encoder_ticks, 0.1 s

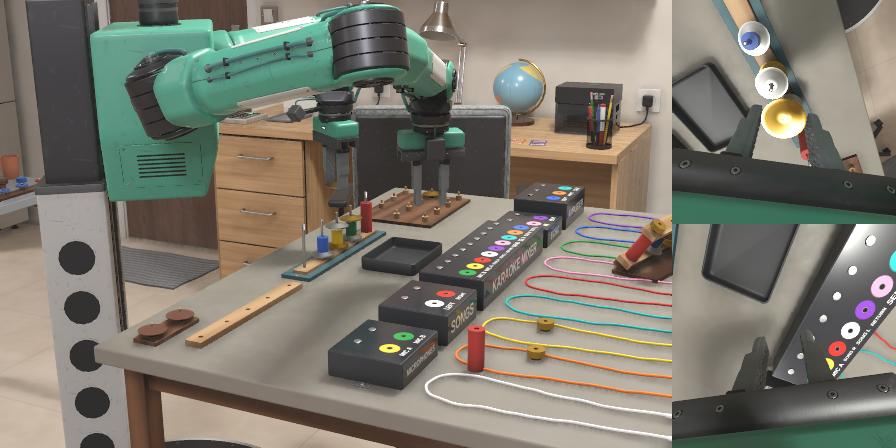R joints 109 43 -113 115 -81 75 -23, 505 -176 151, 0 0 -100, 100 0 0, 34. L joints 98 19 -98 126 94 -82 125, 360 13 146, 0 1 -100, -33 94 1, 45. Torso joints 589. Base. Camera 156 -1776 569, 11 96 -27, 99 -12 -2
3288,2541,761,3356,1129,2903,1790,34,3167,2259,937,3478,3121,1113,3475,45,589,0,0,2048

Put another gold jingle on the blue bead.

3287,2541,761,3356,1129,2902,1790,34,3157,2171,938,3452,3113,1126,3551,35,589,0,0,2048
